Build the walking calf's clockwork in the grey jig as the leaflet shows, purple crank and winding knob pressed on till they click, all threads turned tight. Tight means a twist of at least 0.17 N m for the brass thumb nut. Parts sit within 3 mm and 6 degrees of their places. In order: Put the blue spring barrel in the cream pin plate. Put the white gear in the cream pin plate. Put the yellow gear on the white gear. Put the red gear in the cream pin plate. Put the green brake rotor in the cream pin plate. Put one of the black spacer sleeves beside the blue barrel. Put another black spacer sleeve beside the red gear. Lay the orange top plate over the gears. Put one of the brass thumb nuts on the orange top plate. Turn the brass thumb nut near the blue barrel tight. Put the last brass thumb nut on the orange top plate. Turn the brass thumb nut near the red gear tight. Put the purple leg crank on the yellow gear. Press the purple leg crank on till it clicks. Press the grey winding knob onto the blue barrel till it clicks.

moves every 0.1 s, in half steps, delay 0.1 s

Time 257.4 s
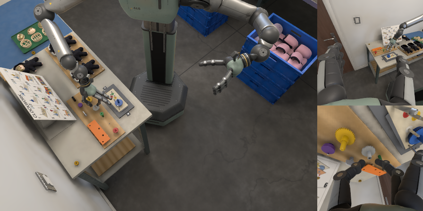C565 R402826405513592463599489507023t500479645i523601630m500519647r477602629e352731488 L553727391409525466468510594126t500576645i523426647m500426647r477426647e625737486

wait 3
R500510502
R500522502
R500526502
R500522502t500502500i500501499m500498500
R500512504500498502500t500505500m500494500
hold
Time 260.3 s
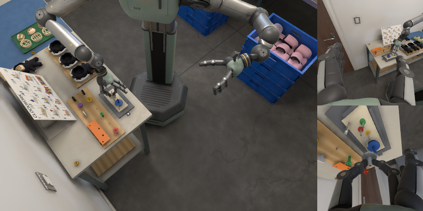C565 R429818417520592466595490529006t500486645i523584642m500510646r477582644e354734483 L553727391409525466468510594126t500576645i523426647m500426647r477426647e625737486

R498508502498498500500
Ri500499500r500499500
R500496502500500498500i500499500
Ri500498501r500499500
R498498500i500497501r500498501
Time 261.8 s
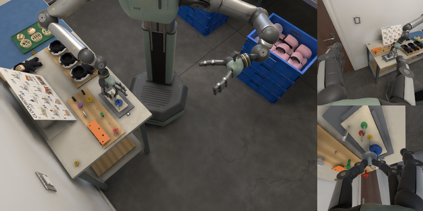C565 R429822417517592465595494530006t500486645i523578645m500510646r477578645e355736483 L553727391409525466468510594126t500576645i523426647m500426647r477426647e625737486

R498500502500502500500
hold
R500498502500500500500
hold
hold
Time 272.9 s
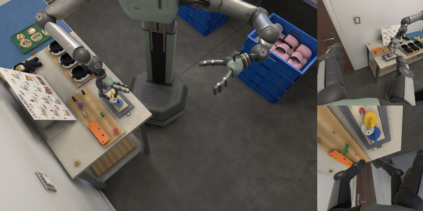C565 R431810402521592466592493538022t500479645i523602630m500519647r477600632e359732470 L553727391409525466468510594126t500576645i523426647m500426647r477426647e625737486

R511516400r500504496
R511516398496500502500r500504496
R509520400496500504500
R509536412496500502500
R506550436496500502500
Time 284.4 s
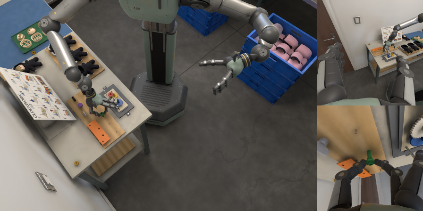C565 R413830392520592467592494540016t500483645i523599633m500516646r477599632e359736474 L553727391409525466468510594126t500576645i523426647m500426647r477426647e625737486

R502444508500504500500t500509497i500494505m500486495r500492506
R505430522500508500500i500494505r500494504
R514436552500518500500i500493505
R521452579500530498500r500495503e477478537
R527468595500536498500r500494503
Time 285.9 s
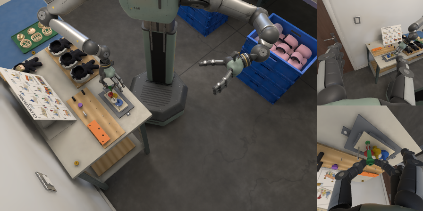C565 R424819431501592461599493487016t500483645i523578645m500516646r477578645e354736488 L553727391409525466468510594126t500576645i523426647m500426647r477426647e625737486

hold
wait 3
R498506502
R498514502502500498500
R498510502
hold
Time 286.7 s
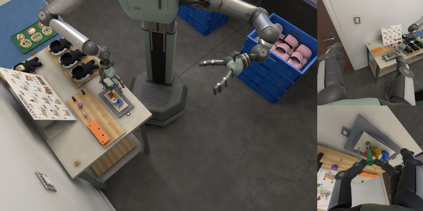C565 R424820430502592461599493487016t500483645i523578645m500516646r477577645e354736488 L553727391409525466468510594126t500576645i523426647m500426647r477426647e625737486

hold
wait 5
R498502504500500502500
R498508504
R500518502
R500528500e502506500
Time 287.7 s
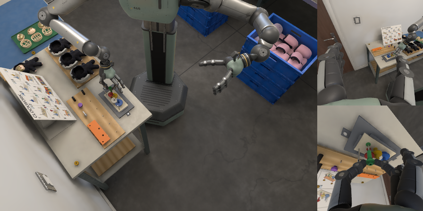C565 R424822431501592462599493487016t500483645i523578645m500516646r477577645e354737489 L553727391409525466468510594126t500576645i523426647m500426647r477426647e625737486

R498532500
R498530500
R498526502t500507497m500489496
R498514502t500502499m500496499
Rt500499500m500501500
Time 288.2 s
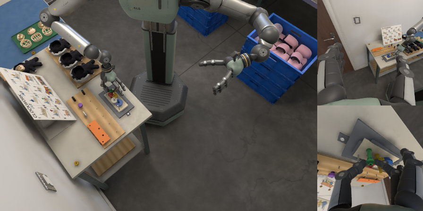C565 R424830430501593462599494487016t500483644i523578645m500516646r477577645e355739489 L553727391409525466468510594126t500576645i523426647m500426647r477426647e625737486

hold
R500500502t500499500m500501500
Rt500499500
Rt500497500m500503500
Rt500493500i500508496m500506500r500508496
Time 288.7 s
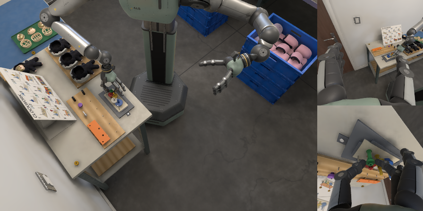C565 R424830430501592462599493487020t500481645i523578645m500519646r477577645e355739490 L553727391409525466468510594126t500576645i523426647m500426647r477426647e625737486

Rt500494500i500516491m500505500r500514492
Ri500517490m500503500r500517489
Ri500515490r500513491
Ri500511492r500511492
Ri500507494
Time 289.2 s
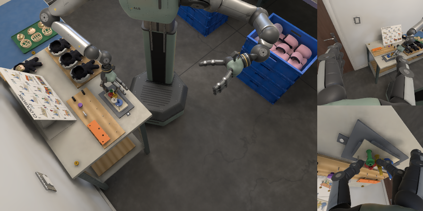C565 R424830430501592462599493487031t500475645i523598633m500523646r477596634e355739490 L553727391409525466468510594126t500576645i523426647m500426647r477426647e625737486

Rr500505496
Ri500501499r500504497
R498486502i500504496
R498462502i500504496
R488440500t500503500m500497500
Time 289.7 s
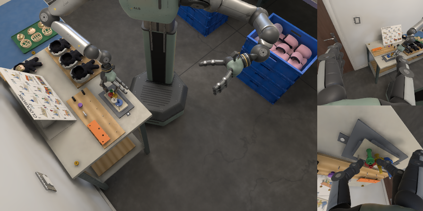C565 R424828430501592462599493487031t500475645i523600632m500523646r477603629e355739489 L553727391409525466468510594126t500576645i523426647m500426647r477426647e625737486

R468426497i500503498m500496499r500499501
R440434492500500498500t500501500m500499500r500500499
R412460487t500501500m500499500r500500499
R397486485500498498500t500504499i500501499m500494499r500499501
R389494482t500501500i500501499m500500501r500501500
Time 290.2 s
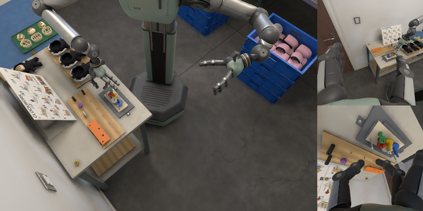C565 R409814428502592462599493487026t500477645i523602630m500521646r477602629e349727496 L553727391409525466468510594126t500576645i523426647m500426647r477426647e625737486

R389494482t500503499m500496499r500500501
R393494481500498498500t500499501m500502501
R393494481
R395496481498498498500r500501499
R403514485r500501499
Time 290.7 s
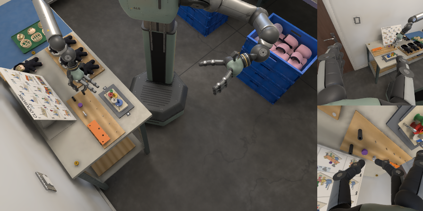C565 R377813421505592462599491489024t500478645i523602629m500519647r477602630e344714511 L553727391409525466468510594126t500576645i523426647m500426647r477426647e625737486

R426544490m500501500
R454558494
R482556497
R498538502
R502516504
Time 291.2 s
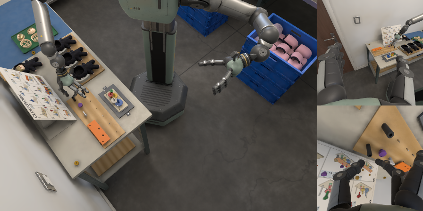C565 R366825419505592462599490490025t500478645i523602629m500520647r477603629e345718509 L553727391409526466468510594126t500576645i523426647m500426647r477426647e625737486

hold
R500498502
hold
hold
hold
hold
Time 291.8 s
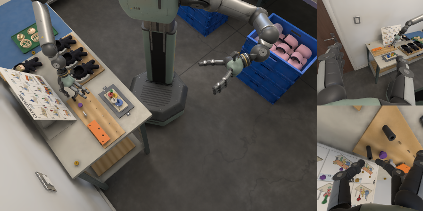C565 R366826419505592461599491489025t500478645i523602629m500520647r477603629e345719509 L553727391409525466468510594126t500576645i523426647m500426647r477426647e625737486

R502508500500498500500e500500490
R502520498
R502526496
R502526500t500503500m500498500
R500516502t500506500m500494500
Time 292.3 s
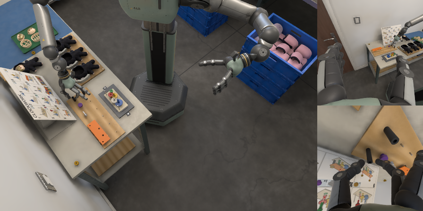C565 R366831418505592462599491490025t500478645i523602629m500520647r477603629e346721506 L553727391409525466468510594126t500576645i523426647m500426647r477426647e625738486

hold
Rt500506500m500494500
Rt500506500m500494500
Rt500506500m500494500
Rt500501499m500498499
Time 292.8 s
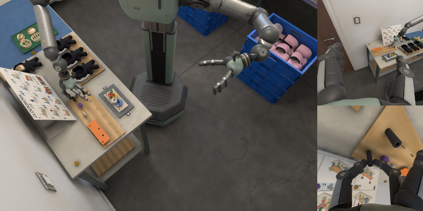C565 R366832419505592462599491490011t500485645i523602629m500513647r477603629e346721506 L553727391409525466468511594126t500576645i523426647m500426647r477426647e625738486

Rt500503498i500499501m500494497r500498501
Rt500506497i500494505m500489495r500495504
R500496502t500508497m500488495r500494505
R500484502t500508497i500494505r500494505
R502468502t500508497i500494505r500494505
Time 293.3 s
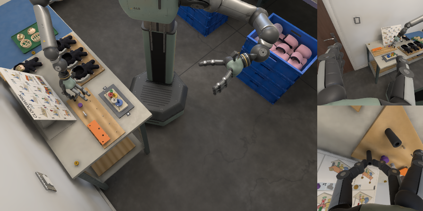C565 R366831419505592461599491490002t500488644i523598633m500507645r477598633e346721506 L553727391409525466468510594126t500576645i523426647m500426647r477426647e625738486

R504450504t500503499i500493505m500497499r500493505
R512434500t500500501i500493505m500500501r500493504
R542436491t500501500i500498502r500494504
R572446486t500500501i500512491m500502502r500512491
R591462481500502500500t500503501m500499502
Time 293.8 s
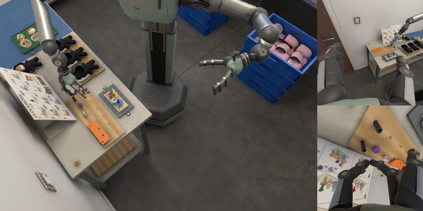C565 R375816417505592461599491490000t500490644i523593637m500506645r477591638e345716507 L553727391409525466468511594126t500576645i523426647m500426647r477426647e625738486

R599474479m500498501
R601480479498502500500t500504501
R597482483t500502499m500496498r500501499
R568488490t500504498i500500499m500494497r500498501
Ri500498501m500493497r500496503
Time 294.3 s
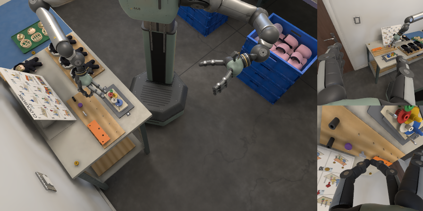C565 R398811412504592460599491489000t500491645i523600631m500506647r477602630e347723496 L553727391409525466468510594126t500576645i523426647m500426647r477426647e625738486

Ri500497502r500494505
R498498502i500499501m500494498r500495504
Rr500494504
R500500502i500502498r500495504
Ri500501499r500496503
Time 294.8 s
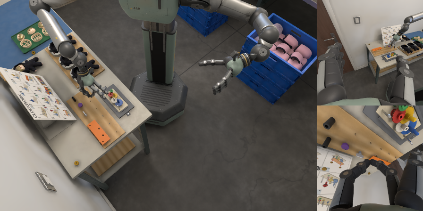C565 R399810412504592460599491489000t500492645i523596635m500506647r477594636e348724494 L553727391409525466468510594126t500576645i523426647m500426647r477426647e625738486

Rt500503499m500495498
Ri500498502
Ri500497502
R500498502i500498501
Rt500503498
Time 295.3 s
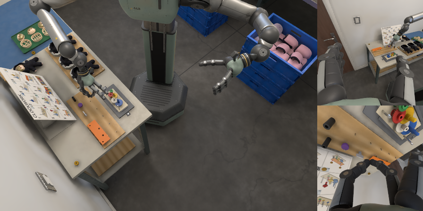C565 R399811412504592460599491489000t500491645i523593637m500506647r477591638e348724494 L553727391409525466468510594126t500576645i523426647m500426647r477426647e625738486

Ri500498501
Rt500502498
hold
Rm500496498
Rm500496498
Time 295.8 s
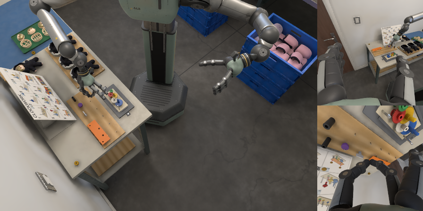C565 R400810412504592460599491489000t500491644i523591638m500505647r477591638e348724494 L553727391409525466468510594126t500576645i523426647m500426647r477426647e625738486

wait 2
R478502507t500502499m500497498
R452506512t500497500i500504498m500503500r500503497
R428510516t500489500i500509494m500512500r500508494
R413512519500498500500t500486501i500510492m500516501r500511492
R401514521r500508494
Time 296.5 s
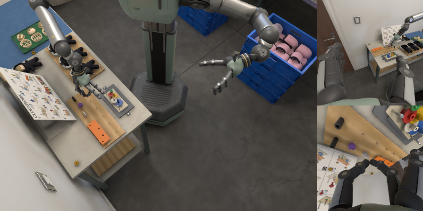C565 R391812413504592461599491489003t500488644i523596635m500508646r477594636e346721500 L553727391409525466468510594126t500576645i523426647m500426647r477426647e625738486

R403518521500498500500t500493500r500505496
R415534521t500497500i500504496r500502498
R436548516t500499500m500501500
R466552509i500503498
R490544502500500500500t500501500m500499500
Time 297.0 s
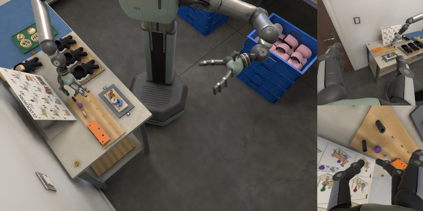C565 R367820418505592461599491490027t500477645i523599632m500521647r477602629e345717509 L553727391409525466468510594126t500576645i523426647m500426647r477426647e625738486

R500524502i500504496
Ri500502498
hold
R502498502
hold
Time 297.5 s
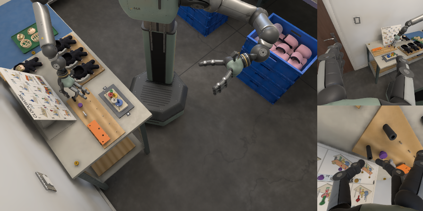C565 R366826419505592461599491490025t500478645i523602629m500521647r477603629e345719508 L553727391409525466468510594126t500576645i523426647m500426647r477426647e625738486

hold
hold
R502510502
R502522502
R502524502
R500520502t500502500m500497500
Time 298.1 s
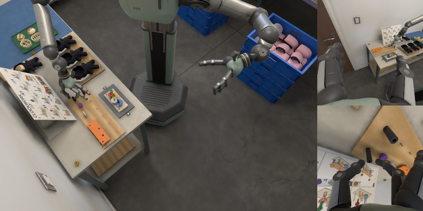C565 R366830418505592461599491490025t500478645i523603629m500520647r477603629e346721507 L553727391409525466468510594126t500576645i523426647m500426647r477426647e625738486

Rt500505500m500494500
R500502502t500505500
Rt500505500m500494500
Rt500505500m500494500
Rt500505500m500494500
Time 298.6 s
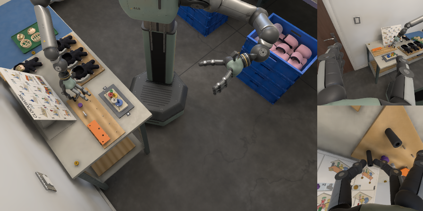C565 R366832418505592461599491490012t500483645i523603629m500513647r477603629e346722507 L553727391409525466468510594126t500576645i523426647m500426647r477426647e625738486

Rt500505500m500494499
Rt500502499m500495498r500499501
Rt500505497i500496504m500490495r500496504
R500496502t500508496i500494505m500485493r500494505
R500484502i500494505m500487494r500494505
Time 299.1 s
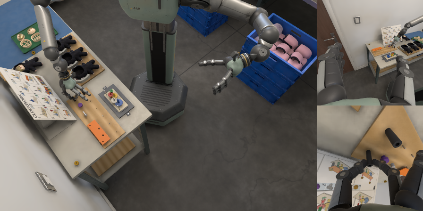C565 R366832419505592461599491490005t500486644i523600632m500509646r477600632e346722507 L553727391409525466468510594126t500576645i523426647m500426647r477426647e625738486

R502468502i500494505m500492497r500494505
R506450502t500501500i500494505m500499500r500494505
R512436500t500500501i500493505m500501501r500493505
R542436493t500497502i500507493m500504503r500508493
R572446486t500501501m500500502
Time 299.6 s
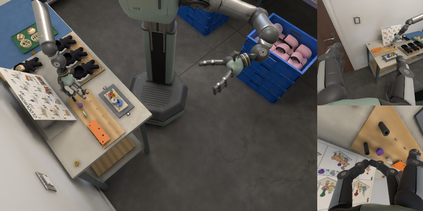C565 R368820418504592461599491490000t500489644i523591638m500504645r477591638e345718509 L553727391409525466468511594126t500576645i523426647m500426647r477426647e625738486

R591462481500502500500t500503501e505514462
R597476479i500505496e508524450
R599482481t500504500e512530444
R578486487500502500500t500501499m500498499e512526452
R536492495t500504498i500498502m500493497r500498502
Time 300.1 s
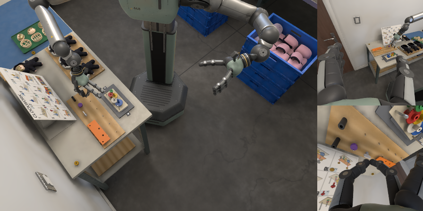C565 R393812413504592461599491489000t500490645i523603629m500506647r477603629e346722499 L553727391409525466468510594126t500576645i523426647m500426647r477426647e625738486

Ri500496504m500494498r500494505
Rt500503499i500495505m500494498
Ri500494505
Ri500497503r500495504
Ri500498501r500495504
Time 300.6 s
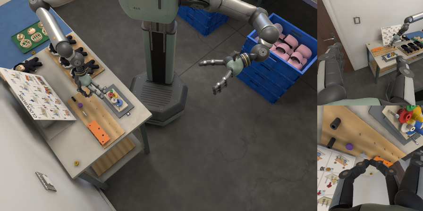C565 R395811413504592461599491488000t500490645i523597634m500504647r477597634e347723496 L553727391409525466468510594126t500576645i523426647m500426647r477426647e625738486

Ri500498501
R500498502i500497502r500498501
Ri500495503
Rr500499500
Rm500496498r500499501
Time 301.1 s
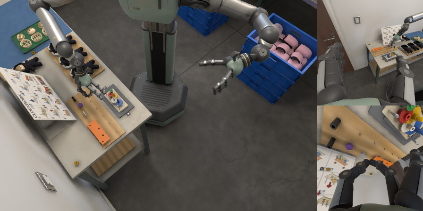C565 R395811412504592461599491488000t500490645i523592637m500504647r477592637e347723496 L553727391409525466468510594126t500576645i523426647m500426647r477426647e625738486

hold
Rr500499501
Rt500502499
hold
hold
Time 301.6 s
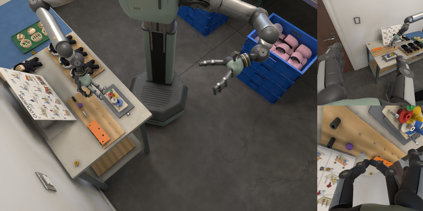C565 R396811412504592461599491488000t500490645i523590638m500504646r477591638e347723496 L553727391409525466468510594126t500576645i523426647m500426647r477426647e625738486

hold
R482502507
R460506511t500500499i500503499m500500499r500502498
R434508516500498500500t500493500i500507496m500509500r500507495
R419510521t500488500i500510492m500515500r500511492
R411512521t500488500i500507494m500515500r500510492
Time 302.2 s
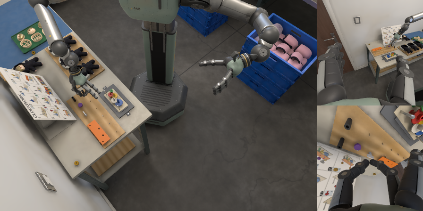C565 R385813415504592461599491489003t500487645i523596635m500508646r477595636e346720501 L553727391409525466468510594126t500576645i523426647m500426647r477426647e625738486

R411518523500498500500
R427534518t500496500
R446550514i500504496m500501500
R474550507
R492540504
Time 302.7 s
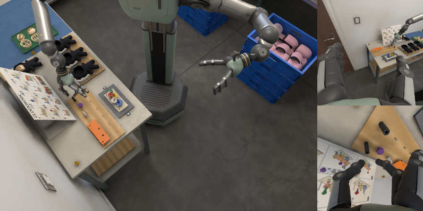C565 R366824419505592462599491490025t500478645i523598633m500521646r477603629e345718509 L553727391409525466468510594126t500576645i523426647m500426647r477426647e625738486

R500520502
R502506504500498500500i500507494
hold
R500498502500502500500i500504496
hold
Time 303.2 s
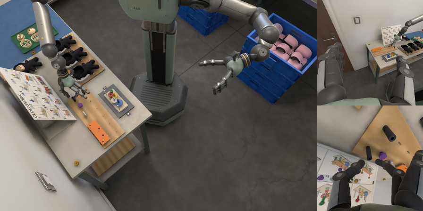C565 R366826419505592462599491491025t500478645i523603629m500520646r477603629e345719508 L553727391409525466468511594126t500576645i523426647m500426647r477426647e625738486

hold
Ri500504497
Ri500504496
hold
Ri500501499
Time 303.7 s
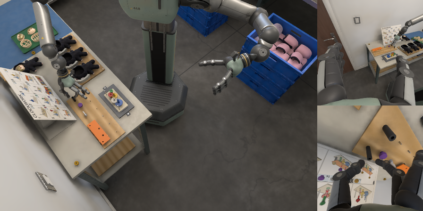C565 R366826419505592462599491490025t500478645i523602629m500520646r477603629e345719508 L553727391409525466468510594126t500576645i523426647m500426647r477426647e625738486

R500500502
R502512500498498500500
R502526500
R500530500
R500524502t500501500
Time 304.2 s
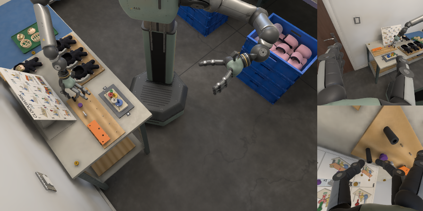C565 R366831418505592461599491491025t500478645i523603629m500520646r477603629e346722507 L553727391409525466468510594126t500576645i523426647m500426647r477426647e625738486

R500512502t500505500m500496500
R500502502
hold
Rt500505500m500496500
Rm500496500
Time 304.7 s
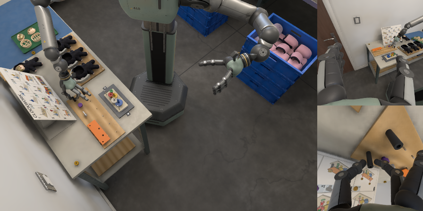C565 R366833419505592461599491491017t500482645i523603629m500517646r477603629e346723507 L553727391409525466468511594126t500576645i523426647m500426647r477426647e625738486

Rt500505500m500496500
Rt500505500m500496500
Rt500501500m500499500
Rt500504498i500498502m500493497r500498502
R500496502t500507496i500494505m500486494r500494505
